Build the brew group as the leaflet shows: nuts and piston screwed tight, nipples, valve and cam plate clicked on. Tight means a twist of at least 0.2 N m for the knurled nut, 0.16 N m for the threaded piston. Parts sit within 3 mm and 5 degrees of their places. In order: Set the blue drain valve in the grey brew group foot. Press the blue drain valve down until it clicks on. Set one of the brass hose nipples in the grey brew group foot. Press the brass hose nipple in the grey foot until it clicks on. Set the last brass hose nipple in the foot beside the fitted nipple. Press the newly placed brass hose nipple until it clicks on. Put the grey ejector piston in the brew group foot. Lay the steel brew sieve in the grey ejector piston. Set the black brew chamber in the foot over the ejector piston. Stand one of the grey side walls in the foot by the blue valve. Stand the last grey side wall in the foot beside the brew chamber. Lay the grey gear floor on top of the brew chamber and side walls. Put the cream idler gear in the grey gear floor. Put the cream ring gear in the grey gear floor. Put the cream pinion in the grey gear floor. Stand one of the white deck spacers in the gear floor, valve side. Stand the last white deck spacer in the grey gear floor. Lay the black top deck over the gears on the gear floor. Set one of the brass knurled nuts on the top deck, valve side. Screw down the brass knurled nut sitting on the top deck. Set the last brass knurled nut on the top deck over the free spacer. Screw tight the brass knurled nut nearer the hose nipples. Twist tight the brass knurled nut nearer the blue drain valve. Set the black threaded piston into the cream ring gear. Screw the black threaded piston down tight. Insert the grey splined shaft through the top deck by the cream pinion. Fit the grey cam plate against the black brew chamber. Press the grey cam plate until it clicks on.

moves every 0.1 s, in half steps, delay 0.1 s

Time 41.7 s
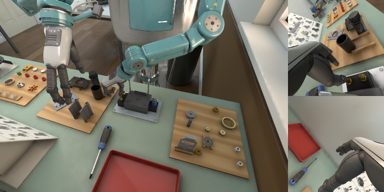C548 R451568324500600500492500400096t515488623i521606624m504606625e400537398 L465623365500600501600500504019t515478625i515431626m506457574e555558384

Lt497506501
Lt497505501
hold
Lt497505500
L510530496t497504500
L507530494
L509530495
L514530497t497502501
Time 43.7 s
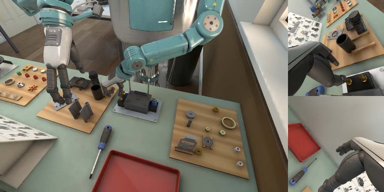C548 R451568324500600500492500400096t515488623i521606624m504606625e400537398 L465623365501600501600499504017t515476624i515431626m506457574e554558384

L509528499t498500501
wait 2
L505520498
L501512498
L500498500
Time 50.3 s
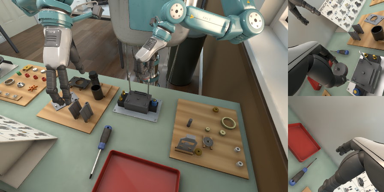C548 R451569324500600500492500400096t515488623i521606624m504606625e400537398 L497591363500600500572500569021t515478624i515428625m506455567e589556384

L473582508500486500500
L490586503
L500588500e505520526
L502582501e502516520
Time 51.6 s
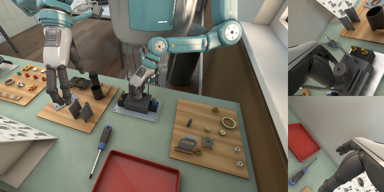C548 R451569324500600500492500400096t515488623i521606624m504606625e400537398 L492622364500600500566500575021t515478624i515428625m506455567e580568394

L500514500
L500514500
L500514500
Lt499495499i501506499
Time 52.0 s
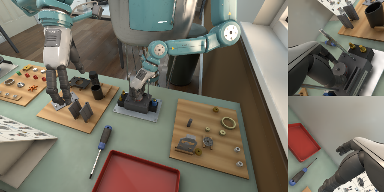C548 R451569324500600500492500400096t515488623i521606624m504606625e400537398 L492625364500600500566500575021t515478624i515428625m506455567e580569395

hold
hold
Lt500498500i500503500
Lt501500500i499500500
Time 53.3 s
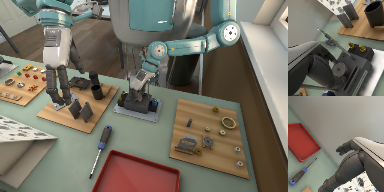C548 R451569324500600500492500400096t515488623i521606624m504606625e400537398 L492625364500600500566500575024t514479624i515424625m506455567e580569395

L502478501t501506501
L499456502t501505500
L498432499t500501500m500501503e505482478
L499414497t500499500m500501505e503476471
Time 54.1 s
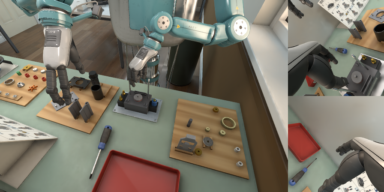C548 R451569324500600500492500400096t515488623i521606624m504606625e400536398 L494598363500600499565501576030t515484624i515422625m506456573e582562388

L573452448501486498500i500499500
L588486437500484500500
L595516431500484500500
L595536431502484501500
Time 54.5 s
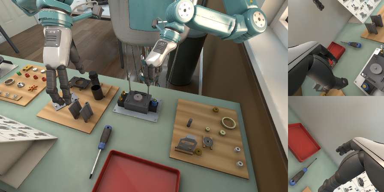C548 R451569324500600500492500400096t515488623i521606624m504606625e400536398 L510589351500600499557501582032t515486624i515421625m506456574e592556385

L594548433500486500500
L592554434500486500500
L591560435500486500500e543488522
L588562437500486500500e534490518
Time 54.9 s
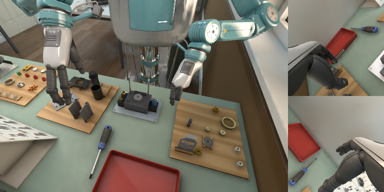C548 R451569324500600500492500400096t515488623i521606624m504606625e400536398 L529600337500600501548500588032t515486624i515421625m506456574e606554391

L586566438498486499500e522496515
L583568439498486499500
L582570441500486500500
L579570444500486500500
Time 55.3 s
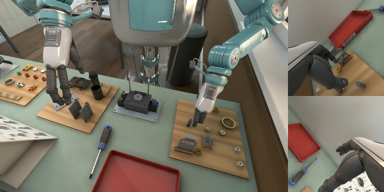C548 R451569324500600500492500400096t515488623i521606624m504606625e400536398 L548614324500600500539500592032t515486624i515421625m506456574e611553394

L570568449498488499500
L554558462498490499500
L533542477498492499500
L515524489
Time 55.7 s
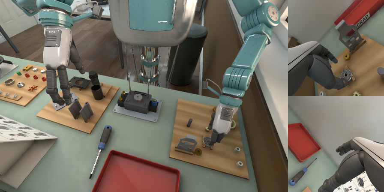C548 R451569324500600500492500400096t515488623i521606624m504606625e400536398 L561627314500600500531500595032t515486624i515421625m506456574e608554393

L505510498
L500502500500500500500
L500500500
hold
L500508500
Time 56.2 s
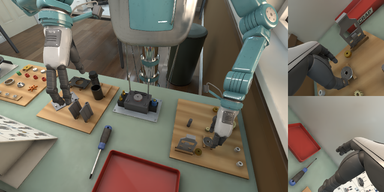C548 R451569324500600500492500400096t515488623i521606624m504606625e400536398 L563629313500600500530500595032t515486624i515421625m506456574e607555393

L497524501
L497536501
L497540501
L499530502
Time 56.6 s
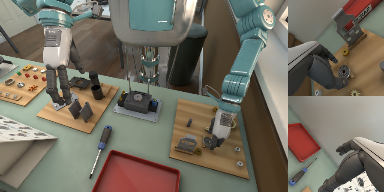C548 R451569324500600500492500400096t515488623i521606624m504606625e400536398 L562634313500600500530500595032t515486624i515421625m506456574e605557393

L500514500
hold
hold
Lt500495500i500505500
hold
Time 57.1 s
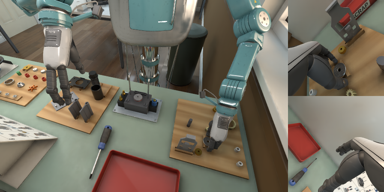C548 R451569324500600500492500400096t515488623i521606624m504606625e400536398 L562638313500600500530500595032t515486624i515421625m506456574e602558393

L500500500t500495500i500505500
Lt500496500i500505500
Lt500496500i500505500
Lt500496500i500505500
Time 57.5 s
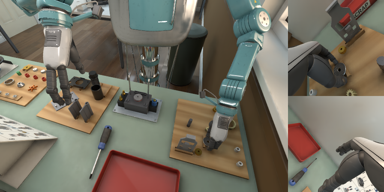C548 R451569324500600500492500400096t515488623i521606624m504606625e400536398 L562638313500600500530500595024t515480624i515426625m506456574e602558393

Lt500498500i500502500
Lt500495499i500505499m500500498
Lm500500497
Lt500493499i500507499m500500497
Li501506499m500500497
Lm500500497
Lt500494499m500500497
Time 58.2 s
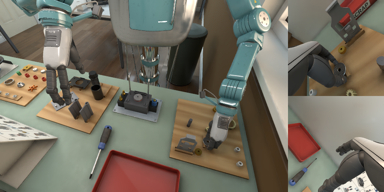C548 R451569324500600500492500400096t515488623i521606624m504606625e400536398 L562638313500600500530500595021t515479624i515429626m507456570e602558393

R500506506500498500500t500505501i500495501m500494500 L500492500
R497514518500492500500t500511501i500489501m500489500 L500478500t500495499i500505499m500500498
R492530540500486500500t500511501i500488501m500488500 L498454499m500500499
R488550566500480500500t500513500i500488500m500488500 L496426500
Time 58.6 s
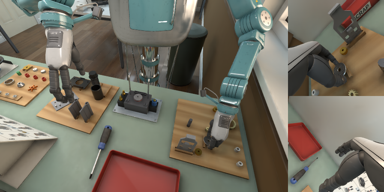C548 R450571327500600500496500400087t515496624i521597626m504598625e399537400 L562635313500600500530500595021t515479624i515429625m507456567e604558393

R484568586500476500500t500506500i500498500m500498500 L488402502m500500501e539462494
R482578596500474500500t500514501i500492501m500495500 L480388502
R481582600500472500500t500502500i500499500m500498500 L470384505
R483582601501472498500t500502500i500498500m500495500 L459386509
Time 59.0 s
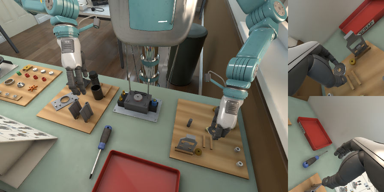C548 R447585345500600500514500401066t515508625i521588626m504591625e389539415 L559614314500600499530500595021t515479624i515429625m507456568e611551392

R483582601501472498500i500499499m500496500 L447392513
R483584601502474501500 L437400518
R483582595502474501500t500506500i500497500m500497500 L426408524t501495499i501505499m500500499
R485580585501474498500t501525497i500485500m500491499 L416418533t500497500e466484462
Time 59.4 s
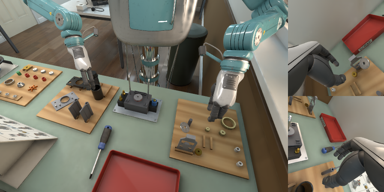C548 R443603367499600500533500406063t515508625i521586625m504586625e381536433 L547591317500600499530501595015t515475624i515433625m507456568e611546388

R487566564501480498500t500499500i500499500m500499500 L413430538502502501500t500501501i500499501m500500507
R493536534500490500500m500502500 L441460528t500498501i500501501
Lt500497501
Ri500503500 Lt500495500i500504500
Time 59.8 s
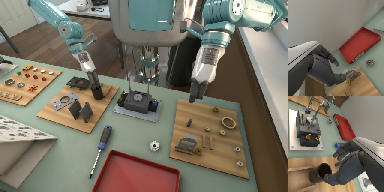C548 R441614378500600500544500410058t515511625i521583625m504584625e379534441 L533579323500600500531500595013t515473624i516434625m507457574e604543382

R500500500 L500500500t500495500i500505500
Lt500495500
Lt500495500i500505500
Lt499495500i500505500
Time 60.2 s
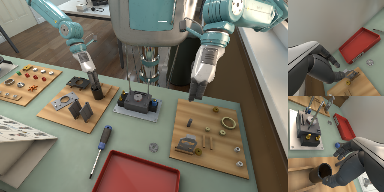C548 R441614378500600500544500410062t515508625i521585626m504585625e379534441 L533579323500600500531500595005t516467625i516439625m507456574e604543382

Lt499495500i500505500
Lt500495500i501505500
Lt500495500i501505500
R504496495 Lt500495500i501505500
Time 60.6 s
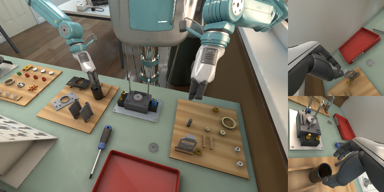C548 R441614378500600500544500410062t515508625i521585626m504585625e379534441 L533579323500600500531500595000t515462625i516445626m507456574e604543382

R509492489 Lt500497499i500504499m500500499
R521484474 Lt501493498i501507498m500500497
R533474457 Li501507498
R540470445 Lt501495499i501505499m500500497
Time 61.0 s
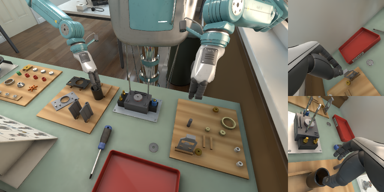C548 R445611372500600500544500410062t515508625i521585626m504585625e381537437 L533579323500600500531500595000t515459624i517448626m507456572e604543382

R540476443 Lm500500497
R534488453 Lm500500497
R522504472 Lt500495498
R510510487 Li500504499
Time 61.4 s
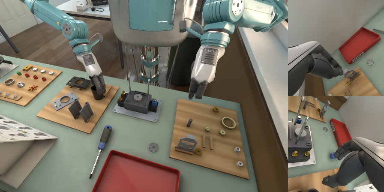C548 R452608363500600500544500410062t515508625i521585626m504585625e385542430 L533579323500600500531500595000t515459625i517448626m507456569e604543382

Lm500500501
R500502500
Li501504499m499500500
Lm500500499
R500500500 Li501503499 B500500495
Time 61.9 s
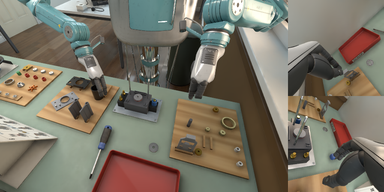C548 R452609362500600500544500410062t515508625i521585626m504585625e386544429 L533579323500600500531500595000t515459624i517448626m506456569e604543382

B500500481
L500500500t500496498 B499501464
Lt500497499i500501500 B499502450
Lm500500502 B499502443
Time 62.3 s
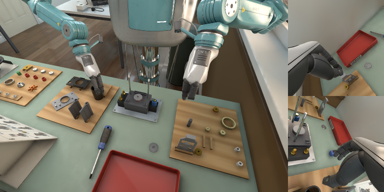C548 R448609366500600500539500408062t515508625i521585626m504585625e385544436 L526579322500600500536500593000t515460625i517449625m507456568e600543377

Lt500495498i500502499 B499501445
Lm500500501 B499501456
Lm500500499 B500501473
Lt500497499i500499500m500500499
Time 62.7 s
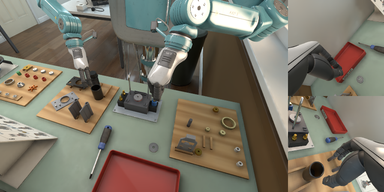C548 R435609377500600500524500403062t515508625i521585626m504585625e385544456 L505579322500600500550500586000t514461624i517450625m507456570e587543364

Lm500500501
hold
Lm500500502
hold
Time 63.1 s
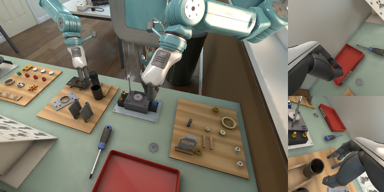C548 R434609378500600500522500403062t515508625i521585626m504585625e385544458 L503579322500600500552500586000t514461624i517450625m507456570e586543362

Li500498500
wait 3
Lt500504501i499488503
Lt500518503i498471504m500500501
Lt498539502i498452500m500500502
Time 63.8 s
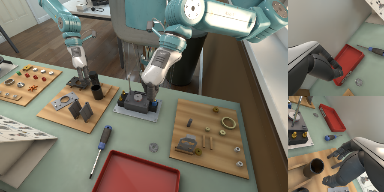C548 R434609378500600500522500403062t515508625i521585626m504585625e385544458 L503579322500600500552500586000t514462624i517448626m507456571e586543362

Lt501542499i499456496m500500503
Lt501534495i500474495
Lt502520495i501487496
Lt500509497i500495498
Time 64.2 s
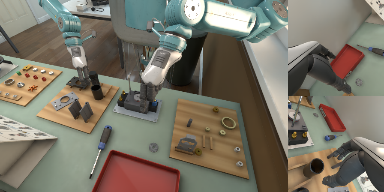C548 R434609378500600500522500403062t515508625i521585626m504585625e385544458 L503579322500600500552500586066t515508624i515397625m507456574e586543362

hold
Lt500501500
Lt500498501i500502501
L500490500t501488502i500513502
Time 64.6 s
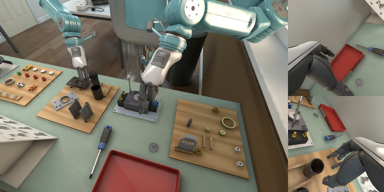C548 R434609378500600500522500403062t515508625i521585626m504585625e385544458 L503579322500600500552500586073t515513622i515393623m507456574e586543362

L498476499t501483501i500519498
L493452497t500486499
L485424494t500490494i500511489
L468406487500504500500t500490488i500509487
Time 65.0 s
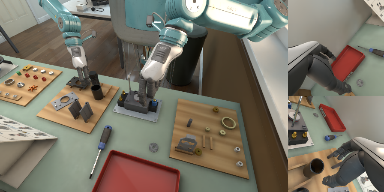C548 R434609378500600500522500403062t515508625i521585626m504585625e385544458 L503574322500600500552500586048t516498624i515412622m507456574e585542361

L449402477500506500500t501490485i500504493
L427418468500508500500t499495491i500503493
L409440459500510500500t499499497i500500499
L402476454500512500500t499495500i500505499m500500498
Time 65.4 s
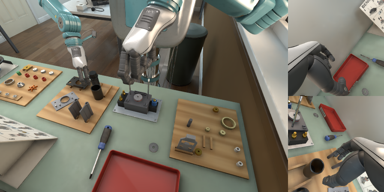C548 R434609378500600500522500403062t515508625i521585626m504585625e385544458 L492555317500600500555500584033t516486610i515420611m507456574e572532355

L406514451498514499500t500498497i500501498m499500500
L426554453498516499500t501496500i501505498m500500499
L456588460498516499500t501492499i501508497m500500497
L491608475497516501500t501501499i500498500m500500501e495538513
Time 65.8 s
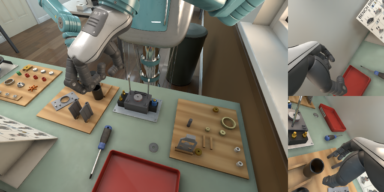C548 R434609378500600500522500403062t515508625i521585626m504585625e385544458 L473556307501600501563499577028t515483608i516424608m506456574e553527354

L520618487499514502500i499495500e527552513
L545618495499512502500t500505499i499494500m500500502e549558513
L559616504499512502500
L565608509500510500500
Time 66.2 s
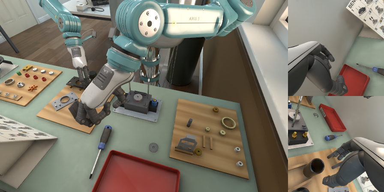C548 R434609378500600500522500403062t515508625i521585626m504585625e385544458 L477582304500600501572499570029t516484607i516422608m506456574e559540358

L570604513500508500500
L571602516500508500500
L571602516500508500500
L569602517500506500500
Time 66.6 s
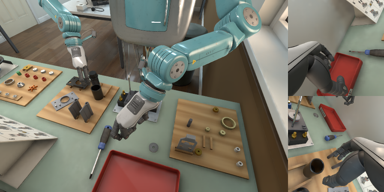C548 R434609378500600500522500403062t515508625i521585626m504585625e385544458 L490602306500600501576499565030t516484607i516422608m506456574e568548362

L567604516500506500500
L555604514
L541600510500504500500
L525580508e488516513
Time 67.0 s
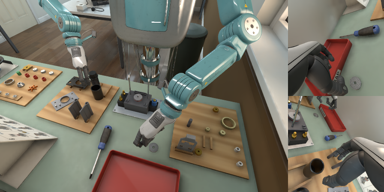C548 R434609378500600500522500403062t515508625i521585626m504585625e385544458 L504624310500600501579499562030t516484607i516422608m506456574e576556368

L511554505
L504528500
L502512501
hold
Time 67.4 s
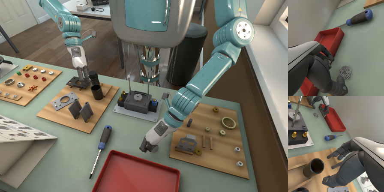C548 R434609378500600500522500403062t515508625i521585626m504585625e385544458 L508636311500600500579499561030t516484607i516422608m506456574e573558370

hold
L496516498
L496534498
L498542499
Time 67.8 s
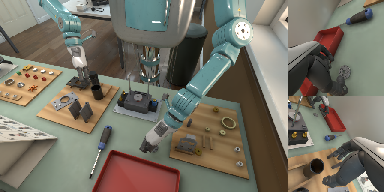C548 R434609378500600500522500403062t515508625i521585626m504585625e385544458 L507638310500600500579500561030t516484607i516422608m506456574e572559370

L500538500498500499500
L500524500
hold
hold
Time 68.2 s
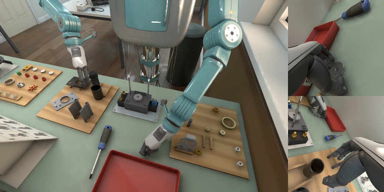C548 R434609378500600500522500403062t515508625i521585626m504585625e385544458 L507645311501600500579500561030t516484607i516422608m506456574e565560372

Lt500499499i500503500
Lt500496499i500505500
hold
Lt501495500i501505500
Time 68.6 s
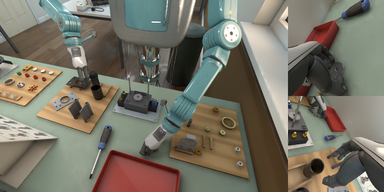C548 R434609378500600500522500403062t515508625i521585626m504585625e385544458 L507645310501600500579500561026t516482607i516425608m506456574e565560372

Li501505500
Li501505500
Lt500498500i500505500
Lt499501499i500501499
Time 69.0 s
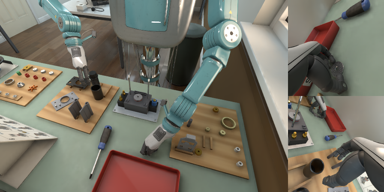C548 R434609378500600500522500403062t515508625i521585626m504585625e385544458 L507645310501600500579500561021t517479607i517430608m506456574e565560371

Lt499498499i500503499m500500497
Lt500498499
Lt501496499i501504499m500500497
Lm500500497
